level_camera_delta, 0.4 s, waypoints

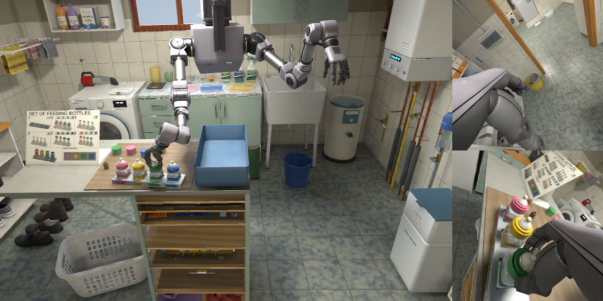R -362 748 1283, 0 100 0, -81 0 59, 47, tips 13 15 124, 23 77 125, 5 77 125, -12 43 55, -28 41 51. L 453 379 1379, 0 100 0, -16 0 99, 96, tips 15 12 123, 26 -105 124, 5 -106 125, -16 -106 122, -40 -102 103. Base. Camera 851, -1 47 88, 100 3 0

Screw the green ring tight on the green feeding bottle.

R499500499500510500485t507523496i499489498m500490497r500500500l500500500 L500500500t500500500i500500500m500500500 B500500500
